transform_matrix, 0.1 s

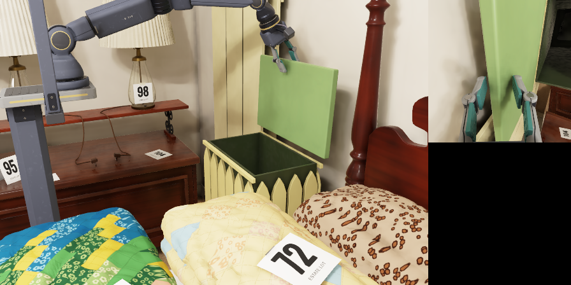R 773 -204 1033, 50 0 -87, -87 1 -50, 41. Camera 55 -1269 1218, 37 87 -33, 92 -40 -2
matrix: -0.006 -0.866 0.501 0.773 -1.000 0.005 -0.003 -0.204 0.000 -0.501 -0.866 1.033; gripper: 0.041

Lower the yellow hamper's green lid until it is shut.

matrix: -0.006 -0.866 0.501 0.772 -1.000 0.005 -0.003 -0.204 0.000 -0.501 -0.866 1.034
